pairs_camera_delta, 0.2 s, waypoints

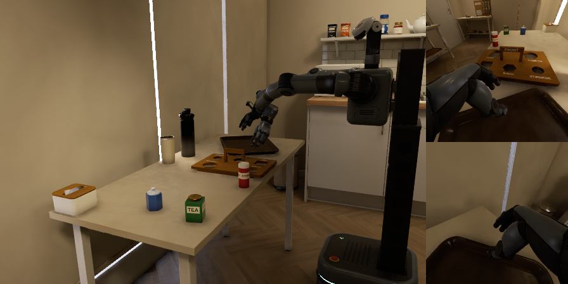R 191 -95 2245, -51 84 18, -4 -24 97, 49, tips 17 14 124, 27 79 125, 6 80 124, -13 40 66. L 217 6 1859, -50 85 17, -7 -24 97, 49, tips 17 -14 124, 27 -80 125, 6 -80 125, -13 -41 66. Base. Camera 1269, -3 -97 -24

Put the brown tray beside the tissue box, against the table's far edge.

R: position x=-3 y=+0 z=+1 rotation rx=+0.0 ry=-0.3 rz=+0.3 grip=+1 thumb thumb_x=+0 thumb_y=+0 thumb_z=+0 index index_x=+0 index_y=+0 index_z=+0 middle middle_x=+0 middle_y=+0 middle_z=+0 ring ring_x=+0 ring_y=+0 ring_z=+0 | L: position x=+0 y=-1 z=+1 rotation rx=+0.3 ry=+0.4 rz=+0.0 grip=+1 thumb thumb_x=+0 thumb_y=+0 thumb_z=+0 index index_x=+0 index_y=+0 index_z=+0 middle middle_x=+0 middle_y=+1 middle_z=+0 ring ring_x=+0 ring_y=+0 ring_z=+0 | base forward=+0 left=+0 turn_left=+0.0
